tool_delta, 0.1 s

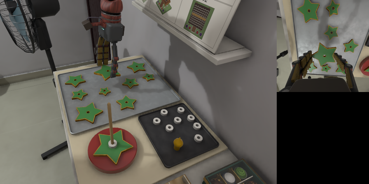R -103 399 602, -12 99 -6, 53 1 -85, 83. Camera 497, 3 65 76, 100 -4 0

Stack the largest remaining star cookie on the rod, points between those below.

R485545474500499505497
